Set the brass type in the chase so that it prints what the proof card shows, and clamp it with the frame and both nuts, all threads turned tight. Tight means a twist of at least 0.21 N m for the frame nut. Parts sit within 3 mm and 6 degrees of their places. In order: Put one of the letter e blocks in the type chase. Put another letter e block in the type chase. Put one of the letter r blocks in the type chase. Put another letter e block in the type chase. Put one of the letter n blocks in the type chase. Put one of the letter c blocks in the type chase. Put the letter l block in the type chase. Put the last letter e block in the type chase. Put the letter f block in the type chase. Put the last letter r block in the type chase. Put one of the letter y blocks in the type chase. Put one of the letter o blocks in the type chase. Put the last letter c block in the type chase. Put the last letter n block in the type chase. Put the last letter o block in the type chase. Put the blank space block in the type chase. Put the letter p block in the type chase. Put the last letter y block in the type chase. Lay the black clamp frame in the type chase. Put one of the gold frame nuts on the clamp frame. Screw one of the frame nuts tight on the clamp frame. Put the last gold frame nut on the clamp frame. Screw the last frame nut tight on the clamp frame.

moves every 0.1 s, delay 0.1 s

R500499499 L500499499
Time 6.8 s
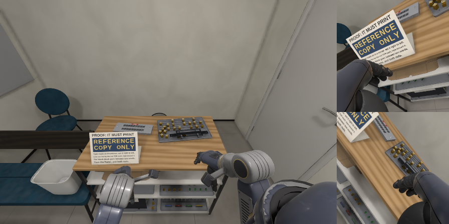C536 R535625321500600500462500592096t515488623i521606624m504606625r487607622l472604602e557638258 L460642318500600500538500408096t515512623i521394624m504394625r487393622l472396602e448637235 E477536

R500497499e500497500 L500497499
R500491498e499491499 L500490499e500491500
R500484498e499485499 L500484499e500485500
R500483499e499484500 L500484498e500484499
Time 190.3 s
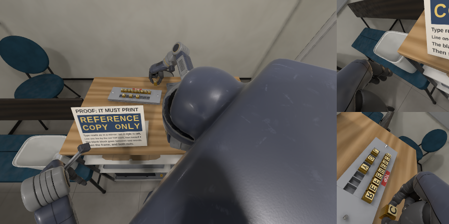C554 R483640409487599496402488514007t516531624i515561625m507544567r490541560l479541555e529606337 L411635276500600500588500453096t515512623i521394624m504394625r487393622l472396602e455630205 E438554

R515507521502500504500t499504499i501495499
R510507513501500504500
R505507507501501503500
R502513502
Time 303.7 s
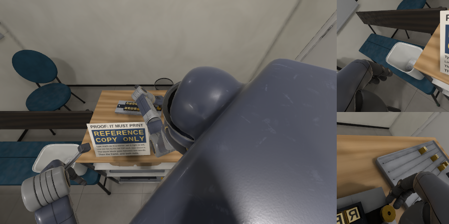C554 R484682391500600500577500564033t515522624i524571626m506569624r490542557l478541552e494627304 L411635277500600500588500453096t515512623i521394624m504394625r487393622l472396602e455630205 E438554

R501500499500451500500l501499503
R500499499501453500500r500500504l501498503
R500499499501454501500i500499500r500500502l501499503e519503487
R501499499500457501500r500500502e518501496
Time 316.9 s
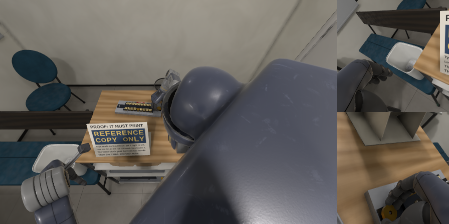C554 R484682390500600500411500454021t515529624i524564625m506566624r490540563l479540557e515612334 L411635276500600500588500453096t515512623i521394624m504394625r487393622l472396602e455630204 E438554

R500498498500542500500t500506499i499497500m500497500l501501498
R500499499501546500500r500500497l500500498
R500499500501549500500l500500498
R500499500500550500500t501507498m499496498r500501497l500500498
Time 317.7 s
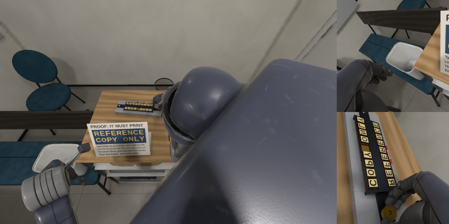C554 R484682391500600500436500577020t516530624i523564625m506565625r490541557l478541552e513631298 L411635277500600500588500453096t515512623i521394624m504394625r487393622l472396602e455630205 E438554

R501498500501542500500t500509498r500501499e490502482
R501499500500541500500e486501489
R501499499500540500500t500508498i500496499m499497499r499502499
R502499499500541500500t500509498
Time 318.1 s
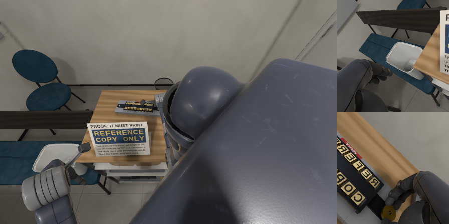C554 R484682391500600500502500600020t515529624i524564625m506565625r490542556l478542551e508632290 L411635277500600500588500453096t515512623i521394624m504394625r487393622l472396602e455630205 E438554

R502499499500543499500i499495499m500496499
R502499499500546499500t500510498i499495499m500495499
R502499499500548500500t500509498m500496499
R502499499500550500500t500508498i499496499
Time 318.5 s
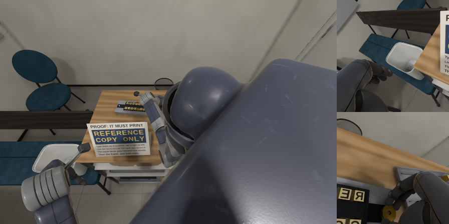C554 R484682391500600500557500582020t515529624i524563625m506565625r490543556l478542551e503631295 L411635277500600500588500453096t515512623i521394624m504394625r487393622l472396602e455630205 E438554

R502499499500550499500t500507498i499497499m500498499
R502499499500550499500t500508498
R502499498500550500500
R502499498500536500500t500504499i500499500m500499500
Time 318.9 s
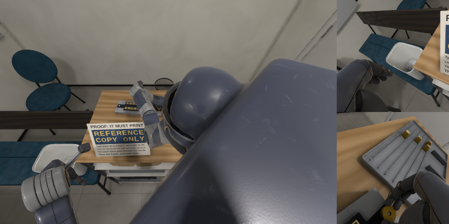C554 R484682391500600500598500519021t515528624i524563625m506564625r490543556l478542551e489623310 L411635277500600500588500453096t515512623i521394624m504394625r487393622l472396602e455630205 E438554

Rt501500500i500501500m500500501
R501499498499489500500t501499500i500502500m500502500
R501499498500466500500t501498500i500503500m500503500
R501499498500453501500t500497500i500504500m500505500
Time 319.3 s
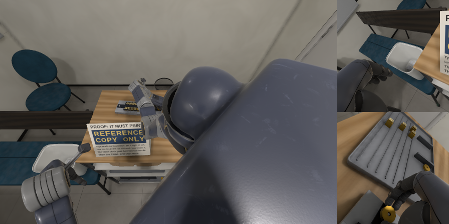C554 R485682391500600500598500521026t516525625i524565625m506566625r490543556l478542551e488621312 L411635276500600500588500453096t515512623i521394624m504394625r487393622l472396602e455630205 E438554

R500499498500450501500t499496500i500506500m500505500r500498502l500499502
R499499499501449500500i500506500m500504500r500499504l500499503
R500499500501450500500t500498500r500498507l501498505
R499499499500451501500l501499503
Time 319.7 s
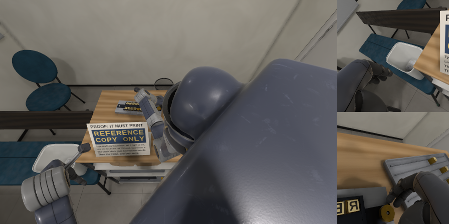C554 R484682391501600499564500577035t515522625i524571625m506571625r490542559l478541553e498629300 L411635277500600500588500453096t515512623i521394624m504394625r487393622l472396602e455630205 E438554

R499499499501451501500r500500504l501498503
R500498499501453501500r500500502l501499503e520503486
R500498500501456501500r500500502e517501496
R500498500501458501500r500500502l500500502e514500503
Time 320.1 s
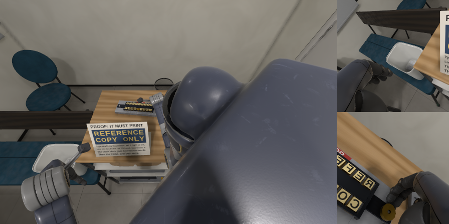C554 R484682391501600499498501600036t515521625i524572625m506572625r490541564l479539558e508632290 L411635277500600500588500453096t515512623i521394624m504394625r487393622l472396602e455630205 E438554

R500498499501459501500
R500498500501460501500r500499501l500500501
R500499500500458501500
R501499500500454501500e508493535
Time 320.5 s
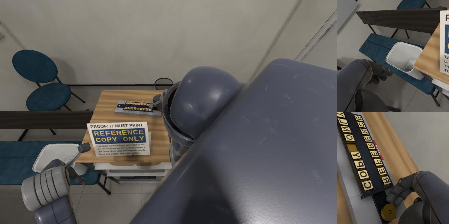C554 R484683391501600499433501574036t515521625i524572625m506572625r490540566l479539559e512631297 L411635277500600500588500453096t515512623i521394624m504394625r487393622l472396602e455630205 E438554

R500498499500451501500
R501498499500450501500
R501498500500450501500
R501498500500451500500t500502500
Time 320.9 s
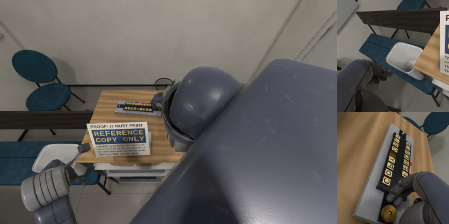C554 R484682391500600500400500508036t515521625i524572625m506572625r490540566l479539560e516624317 L411635277500600500588500453096t515512623i521394624m504394625r487393622l472396602e455630205 E438554

R501498499500454500500t500506500i500492500m500495500
R500498498500460500500i500491500
R500498499500465500500t500505500i500496500m500495500
R501498499500477500500t500505500i500497500m500495500
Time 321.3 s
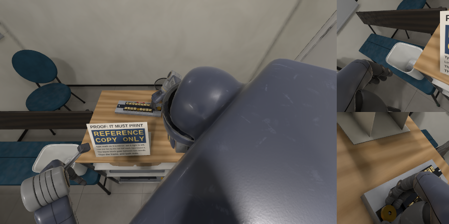C554 R484682391500600500415500447024t515527625i524565625m506567625r490540566l479539560e514609336 L411635276500600500588500453096t515512623i521394624m504394625r487393622l472396602e455630205 E438554

Rt500503499i500499500m500499500
R501499498500499500500t500506498i499496499m500498499r500501498l500501498
Rt500506498r500500497l501500497
R501499498500501500500t501508499i499495499m500496499l501501497
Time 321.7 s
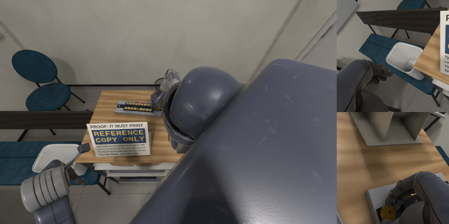C554 R484682391500600500419500441022t515529624i524565625m506566625r490540565l478539558e513607339 L411635276500600500588500453096t515512623i521394624m504394625r487393622l472396602e455630205 E438554

R501499498500513500500t501507499r500500497l501501497
R500499498500529500500r500500497
R500499498500538500500t501508498i499494499m500495499l500500498
R501499498500544500500t502509497m500495498r500500497l500500498
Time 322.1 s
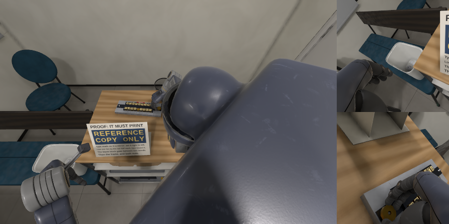C554 R484682391500600500406500466021t515529624i524565625m506565625r490540561l479540555e515613332 L411635276500600500588500453096t515512623i521394624m504394625r487393622l472396602e455630205 E438554

R501500499501548500500t502510497i499494498l500500498
R500500499501550500500r500501497l500501498
R500499499500550500500l500501498
R501499499500550500500r500501498
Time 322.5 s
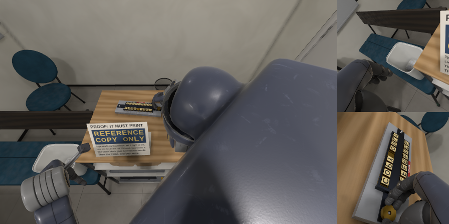C554 R484682391500600500408500538020t515530624i524564625m506565625r490541558l478541552e515627311 L411635276500600500588500453096t515512623i521394624m504394625r487393622l472396602e455630205 E438554

R501499499501549500500
R500499499501545500500
R500499499500543500500r500501499e491503478
R501499499500541500500e488501485
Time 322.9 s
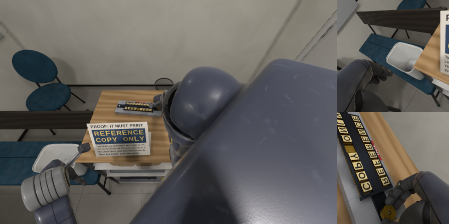C554 R484682391500600500455500589020t515530624i524565625m507565625r490541557l478541551e512632294 L411635277500600500588500453096t515512623i521394624m504394625r487393622l472396602e455630205 E438554

R501499499500540500500
R501499499500541500500e489499500
R501499499500542499500
R501499499500544499500
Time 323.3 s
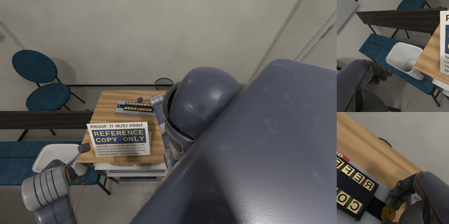C554 R484682391500600499524501597020t515530624i524565625m507565625r490542556l478541551e506632291 L411635277500600500588500453096t515512623i521394624m504394625r487393622l472396602e455630205 E438554

R502499499500547500500
R501499499501549500500
R500499500500550499500t505510497r500501499
R501499501500550499500
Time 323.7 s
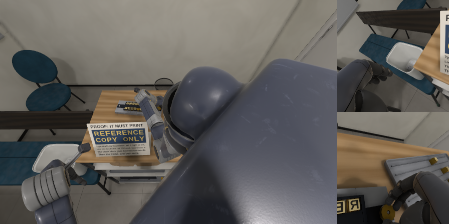C554 R484683391500600500577500564019t512530624i524564625m507563624r490542556l478541551e498629299 L411635277500600500588500453096t515512623i521394624m504394625r487393622l472396602e455630205 E438554

R501498501500550500500
R501498500500547500500t508511498m499498499
R501498500500529500500
R501498501500510500500t511511498i499494499
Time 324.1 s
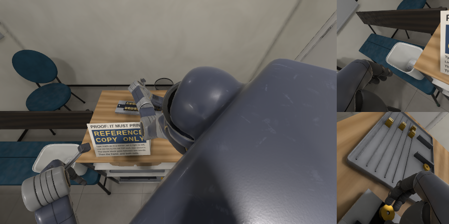C554 R484682390501600500600499498020t513529624i524565625m506563624r490543556l478541551e484616318 L411635277500600500588500453096t515512623i521394624m504394625r487393622l472396602e455630205 E438554

hold
hold
Rt503508498i499495498m500499500
R502500500500495501500t500503499i499498499
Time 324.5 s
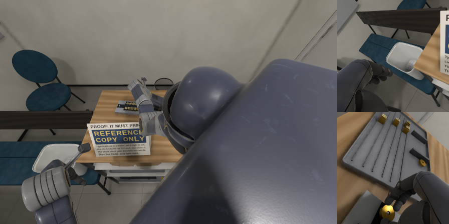C554 R484682391501600500600499496020t516529624i524565626m506563624r490543556l478541551e483616319 L411635277500600500588500453096t515512623i521394624m504394625r487393622l472396602e455630205 E438554

R502500500500477501500t499499500i500501500m500501500
R502500499500459500500t500498500i500503500m500503500
R501500499500450500500t500497500i500504500m500504500
R501500498500448500500t499497500i500505500m500505500
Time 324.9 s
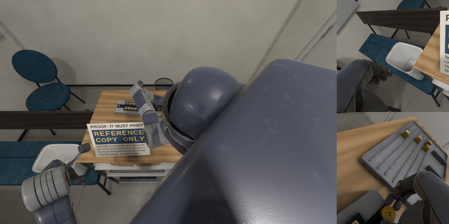C554 R484682391500600500589500546026t517525624i524567625m505566624r490543556l478541551e492625305 L411635277500600500588500453096t515512623i521394624m504394625r487393622l472396602e455630205 E438554

R501499498500448500500t499496500i500505500m500505501r500498504l500499502
R500499498500449500500t499497500m501504501r500499503l500498505
R499499499500451501500r500498507l500499504
R500499499501453501500r500499504e523505483
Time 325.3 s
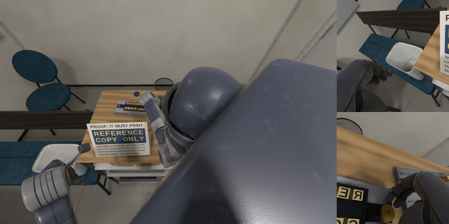C554 R484682391501600499540501592034t516522624i524572625m506571625r490541559l478540555e502631295 L411635277500600500588500453096t515512623i521394624m504394625r487393622l472396602e455630205 E438554

R500499499501456501500m500501500l501500502e521503491
R500499499501458501500r500500502e517501499
R500498499501463501500
R501498499501479501500r500500502l500500502
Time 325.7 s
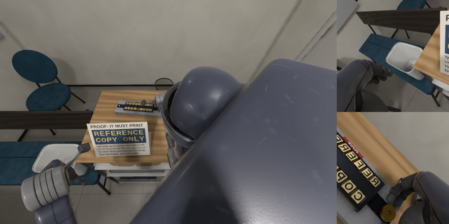C554 R484682391501600499477501597035t515522624i524572625m506572625r490540563l479540557e511632290 L411635277500600500588500453096t515512623i521394624m504394625r487393622l472396602e455630205 E438554

Rr500500502
Rl500500502
hold
R500499499r500500501
hold
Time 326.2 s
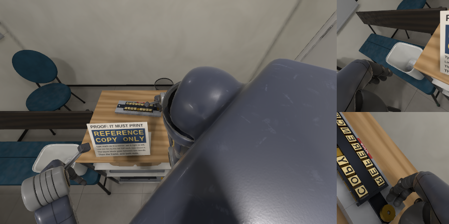C554 R484682391500600500466500594035t515522624i524572625m506572625r490540566l479540559e511632291 L411635277500600500588500453096t515512623i521394624m504394625r487393622l472396602e455630205 E438554

R500500499502499500500
R500500498503499500500t500501500i500498500m500499500
R500500498502500500500t500505500i500495500m500495500
hold
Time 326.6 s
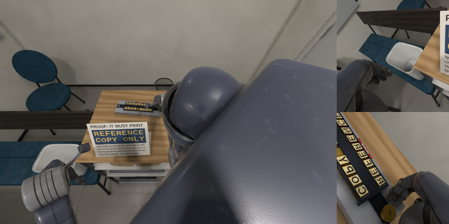C554 R484683391500600503465497594032t515523624i524570625m506570625r490540566l479540559e512632290 L411635277500600500588500453096t515512623i521394624m504394625r487393622l472396602e455630205 E438554

Rt500504500i500495500m500495500
Rt500504500i500495500m500495500
Rt500504500i500495500m500495500
Rt500499500i499495500m500495500
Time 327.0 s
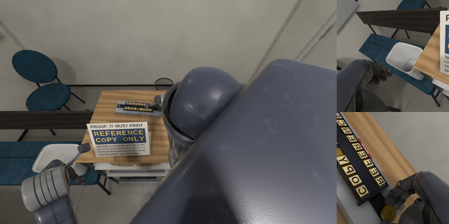C554 R484683391500600503465497594022t515527625i524564626m506564626r490540566l479540559e512632290 L411635277500600500588500453096t515512623i521394624m504394625r487393622l472396602e455630205 E438554

Rt500506498i499497499m500497499
Rt501517495i498493498m500493497r500500497l500500498
Rt502527491i498489496m499489495
Rt502527491i498488496m499489495r500500497l501500497
R501499499501503500500i498486495m499487494r500500497
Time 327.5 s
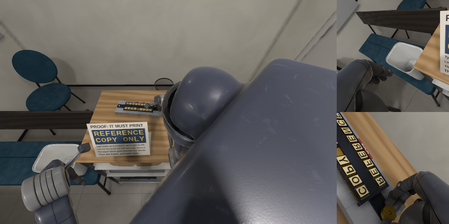C554 R484683391500600503465497594019t516529624i524563625m506563625r490540564l478540558e512632290 L411635277500600500588500453096t515512623i521394624m504394625r487393622l472396602e455630205 E438554

R501499499501507500500l501501498
R501499499500509500500t501519494i499490497m500491496r500500497l500500498
R501499499500509500500t501520494m501490496r500500497l500500498
R501499499500509500500t501519494l500500498
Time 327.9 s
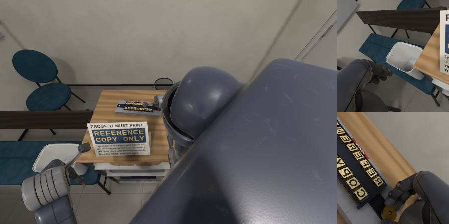C554 R484683391500600503475497597019t515529624i524562625m505564625r491540560l479540555e512632289 L411635277500600500588500453096t515512623i521394624m504394625r487393622l472396602e455630205 E438554

R501499499500509500500t502518494i498492497m500490496r499501497l500501498
R501500499500509500500l500501498
R502499499500509500500t504520493i498491497m499489495l500501498
R502499499500509500500t505523492i498490497m499487494r500501499
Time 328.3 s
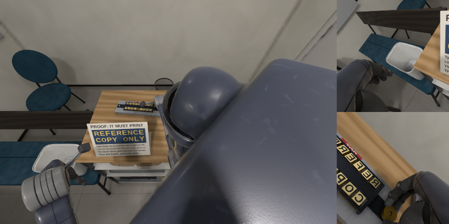C554 R484683391500600503488497599019t513529624i524562625m507564625r490541557l478541552e512632289 L411635277500600500588500453096t515512623i521394624m504394625r487393622l472396602e455630205 E438554

R502499499500510500500t505526491i498489497m499485494l500501499
R502499499500510500500t506526491r500502499
R503500499500509500500i498489496m499485493
R503500499500509500500
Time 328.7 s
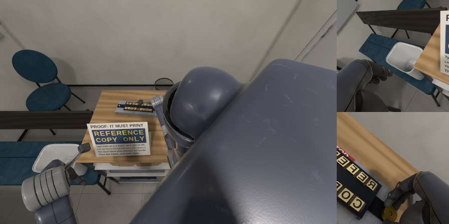C554 R484683391500600503502497600018t513530624i524561625m507565626r490542556l478542551e511632289 L411635277500600500588500453096t515512623i521394624m504394625r487393622l472396602e455630205 E438554

R503500499500510500500
R503500499500508500500
Rt508526490
R503499499500501500500
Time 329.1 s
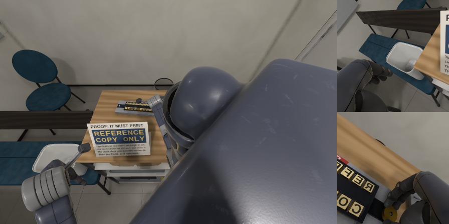C554 R484683391500600504513496599018t512530624i524560625m507565625r490543556l478542551e511632290 L411635277500600500588500453096t515512623i521394624m504394625r487393622l472396602e455630205 E438554

hold
hold
R503500499500503500500
R503500499500507500500e502500504
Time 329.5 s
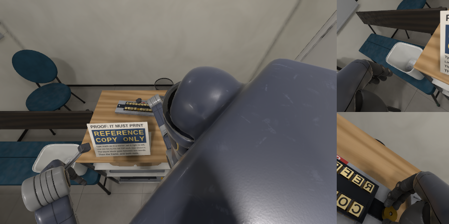C554 R484683391500600504514496599018t514530624i524560625m507565625r490543556l478542551e511632290 L411635277500600500588500453096t515512623i521394624m504394625r487393622l472396602e455630205 E438554

R503500499500510500500
R503500499500510500500t508526491i498491497m498484493
R503499499500510500500
R503499499500510500500
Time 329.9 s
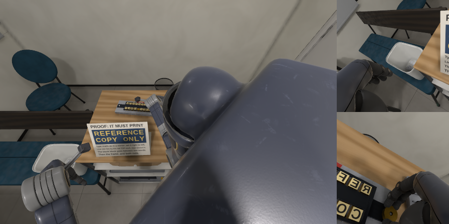C554 R484683391500600504526496597018t514530624i524560625m506565625r490543556l478542551e511632291 L411635277500600500588500453096t515512623i521394624m504394625r487393622l472396602e455630205 E438554

R503499499500510500500
R503499499500510500500
R503500500500510500500t509526490i497489496
R503500500499510500500
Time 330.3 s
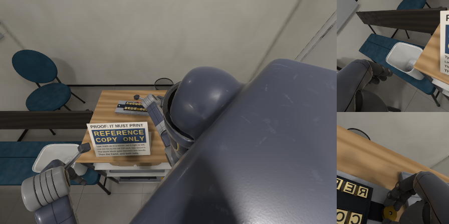C554 R484683391501600504539496592017t514530624i525561625m505563625r490543556l478542551e510632293 L411635277500600500588500453096t515512623i521394624m504394625r487393622l472396602e455630205 E438554

R503499499500508500500
R503500499500504500500
hold
hold
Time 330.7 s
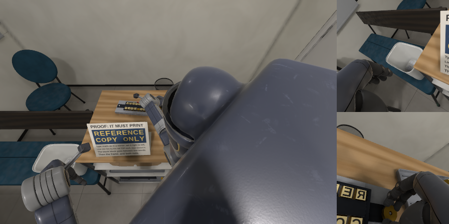C554 R484683391501600504546496589017t514530624i525561625m505563625r490543556l478542551e509631295 L411635277500600500588500453096t515512623i521394624m504394625r487393622l472396602e455630205 E438554

Rt507517494i497493497m500491496
Rt501504499i499498499m500498499
Rt500499500i500501500m500501500
Rt500498500i500502500m500502500
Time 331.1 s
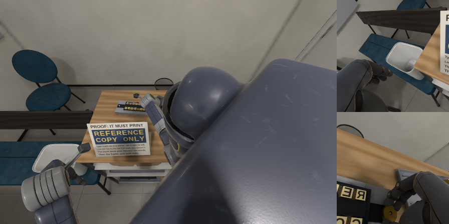C554 R484683391501600504546496589019t513529624i525562625m505564625r490543556l478542551e509631295 L411635277500600500588500453096t515512623i521394624m504394625r487393622l472396602e455630205 E438554

R502499499t500497500i500503500m500504500
Rt500496500i500506500m500506500r500500501l500500501
Rt501493500i500510500m500507500r500500503l501498503
Ri499508500m501505500r500499503l501497504
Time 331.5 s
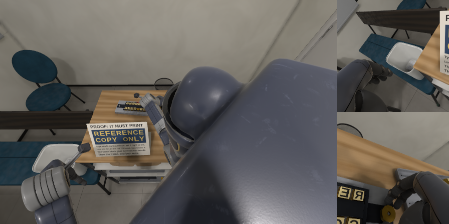C554 R484683391501600504547497588029t513524624i526567625m505569625r490543557l478542552e508631295 L411635277500600500588500453096t515512623i521394624m504394625r487393622l472396602e455630205 E438554

Rt501497500r500498506l500499504
Ri499501500r500499504l500500503
R500499498500494500500i499500500r500500504l500500503
R500498498500478500500r500500502
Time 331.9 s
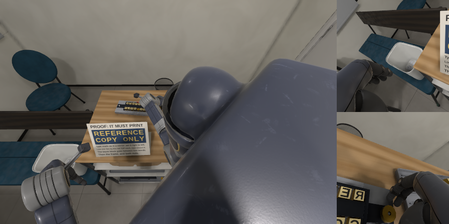C554 R484683391501600503543497590038t514520624i524573625m506573625r490541563l478540557e509631294 L411635277500600500588500453096t515512623i521394624m504394625r487393622l472396602e455630205 E438554

R501498498499464500500r500500502l500500502
R501499498500460499500
R501499499501463499500r500499501l501500501
R501499500501477500500r500499501
